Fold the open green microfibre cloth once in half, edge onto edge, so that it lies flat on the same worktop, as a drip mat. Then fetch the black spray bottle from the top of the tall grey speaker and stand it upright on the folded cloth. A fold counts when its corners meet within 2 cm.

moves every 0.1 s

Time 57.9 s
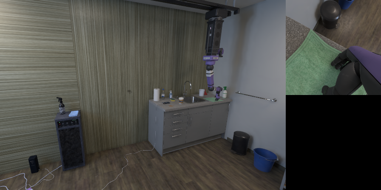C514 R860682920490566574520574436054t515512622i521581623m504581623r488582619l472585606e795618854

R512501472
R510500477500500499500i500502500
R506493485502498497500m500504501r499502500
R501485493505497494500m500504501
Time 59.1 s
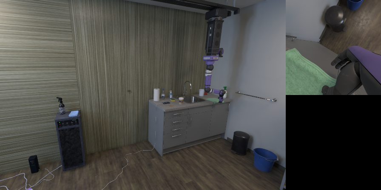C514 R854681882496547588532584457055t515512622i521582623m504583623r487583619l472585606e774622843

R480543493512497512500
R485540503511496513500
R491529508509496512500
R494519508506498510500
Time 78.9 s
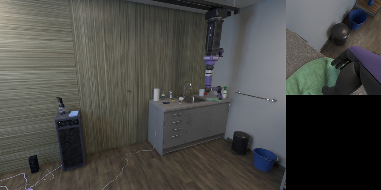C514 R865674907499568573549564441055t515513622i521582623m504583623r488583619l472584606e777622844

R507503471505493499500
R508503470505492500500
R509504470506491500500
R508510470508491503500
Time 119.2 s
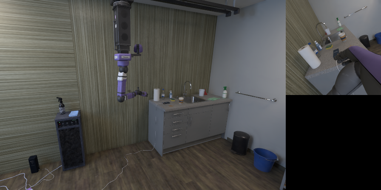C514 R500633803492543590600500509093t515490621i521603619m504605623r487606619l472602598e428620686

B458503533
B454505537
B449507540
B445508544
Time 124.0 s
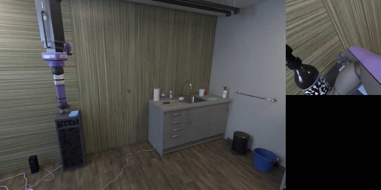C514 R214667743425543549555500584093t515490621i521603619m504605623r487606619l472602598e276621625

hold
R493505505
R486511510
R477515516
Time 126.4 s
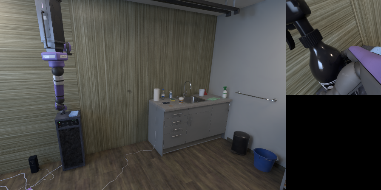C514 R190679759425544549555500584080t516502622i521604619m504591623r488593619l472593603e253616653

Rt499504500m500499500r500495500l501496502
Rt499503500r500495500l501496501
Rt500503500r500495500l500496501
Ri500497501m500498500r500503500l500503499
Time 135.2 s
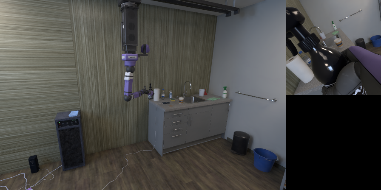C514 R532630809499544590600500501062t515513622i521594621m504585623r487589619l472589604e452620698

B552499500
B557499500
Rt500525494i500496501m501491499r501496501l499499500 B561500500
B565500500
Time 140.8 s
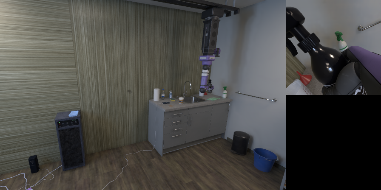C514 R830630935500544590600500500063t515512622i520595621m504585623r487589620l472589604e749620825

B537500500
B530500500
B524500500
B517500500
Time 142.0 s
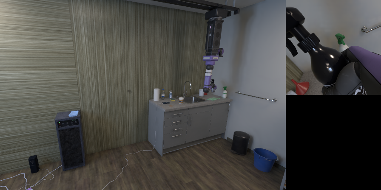C514 R846631942500543590600501500063t515512622i520595621m504585623r487589620l472589604e764620832

R521526514505501502500
R526535516506502503500
R527541516506502503500
R523545514505501502500
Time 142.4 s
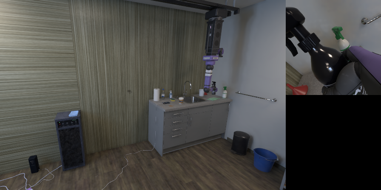C514 R855644948500536593600504498063t515512622i521595621m504585623r487589620l471589604e770622840

R516545510503501501500
R511541506502501501500
R504534503
R502524501
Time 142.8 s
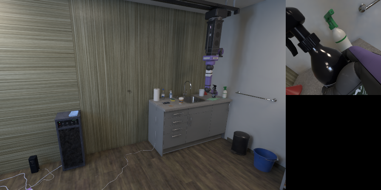C514 R860661952500532595600506498063t515512622i521595621m504585623r487589620l471589604e777621846

R500512500
Rt502525495r501496500l501499500
hold
hold
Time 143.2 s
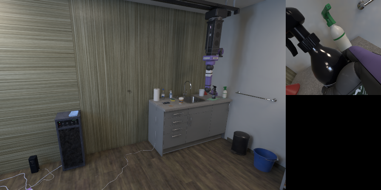C514 R860665952501532595600506498063t515512622i521595621m504585623r487589620l472589604e778621847

Rl500501500
hold
hold
hold
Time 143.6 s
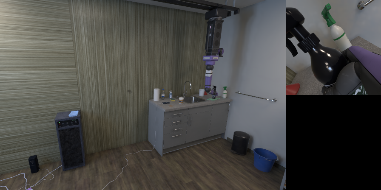C514 R860665952501532595600506498063t515512622i521595621m504585623r487589620l472590604e778621847

hold
R500500500m500492500l500498501
R500503500
R500504500
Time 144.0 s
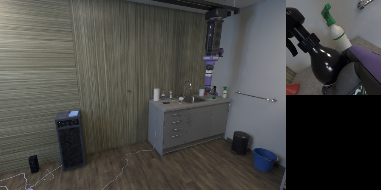C514 R860665952501532595600506498063t515512622i521595621m504585623r487589620l472589604e778621847

R500505500
R500505500
R500505500
R500505500
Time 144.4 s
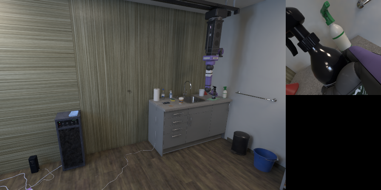C514 R860667952501532595600505498063t516512622i521595621m504585624r487588620l472589604e778621848

R500499500
R499498500t499525495r500495500l500501500
hold
hold
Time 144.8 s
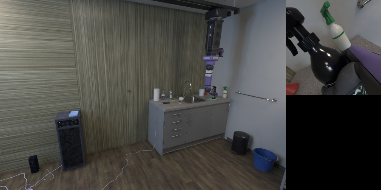C514 R860667952501532595600506498062t516513622i521595621m504585624r487588620l472590604e778621847

Rt500525495l501499500
hold
R500501500t500517498i500497501m500495500r500497500l500499500
Rt500504500i500499500m500499500r500499500l499500500
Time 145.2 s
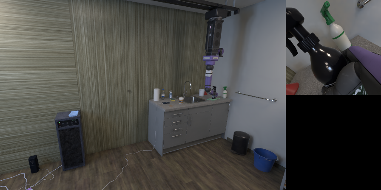C514 R860667952501532595600506498063t515512622i521595621m504585624r487588620l472589604e778621847

Rt500499500i500501500m500501500r500501500l499502500
Rt500499500i500501500m500503500r500503500l500503499
Rt500498500i500503499m500504500r500504500l500503499
Rt500497500i500503499m500507500r500506500l500504498
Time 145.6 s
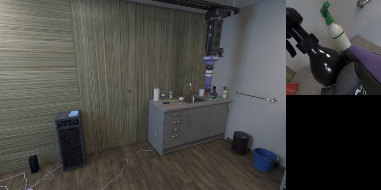C514 R860667952501532595600506497071t515508622i521599621m504588624r487591620l472592603e778621847

Rt500486500i500506498m500513500r500513500l500508496
Rt500475496i500512494m500519497r500520496l500516491
Rt499478495i500516492m500517496r500520493l501514491
Rt498485494i500513493m500514495r500510495l500508495
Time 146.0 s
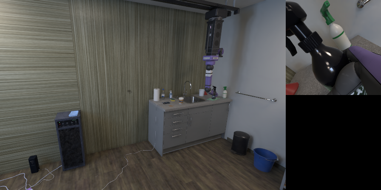C514 R860667952501532595600506498093t515486620i521611616m504606622r487611616l472607595e778621847

R500500500t498495497i500505496l500503498
Rt501499499i500499500m500503498
Ri500496501
Ri500496501
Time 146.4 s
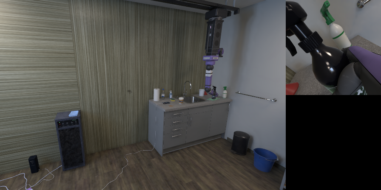C514 R860667952501532595600506498093t514481617i521615613m504613618r487614614l472609593e778621847

Ri500497501
hold
hold
hold
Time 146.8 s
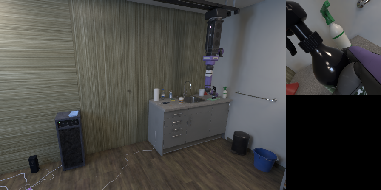C514 R860667952501532595600506498093t515481617i521612614m504613618r487614614l472609593e778621847

hold
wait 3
R500500497
R500499489
R499498479
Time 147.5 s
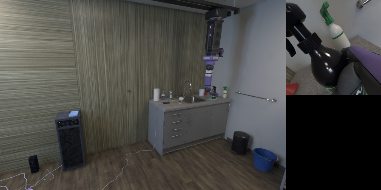C514 R860667950501532595600506497093t515481617i521612614m504613618r487614614l472609593e777621846

R499497470
R499494466
R499491463
R499488462501500500500
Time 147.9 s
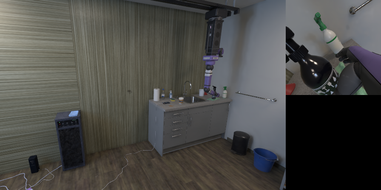C514 R860664936501533595600506497093t515481617i521612614m504613618r487614614l472609593e770622840

R500482460
R500476459
R500473459
R499474463500501500500
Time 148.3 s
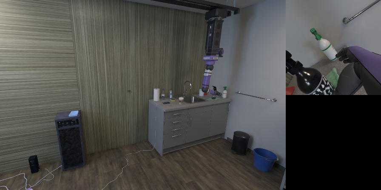C514 R860655919501532595600506497093t515481617i521612614m504613618r487614614l472609593e760621839

R499480472
R499487482501501499500
R501494491501501499500
hold
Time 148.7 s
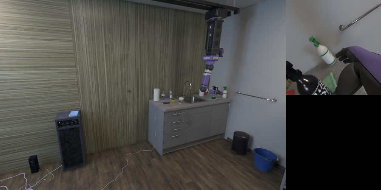C514 R860649910503532595600505495093t515481617i521612614m504613618r487614614l472609593e755620841

hold
R500500501
hold
hold
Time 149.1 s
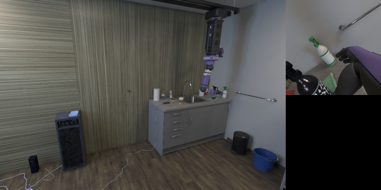C514 R860649910503532595600505495093t515481617i521612614m504613618r487614614l472609593e755620841

hold
hold
hold
hold
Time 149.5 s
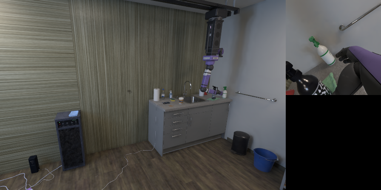C514 R860649910503532595600505495093t515481617i521612614m504613618r487614614l472609593e755620840

done
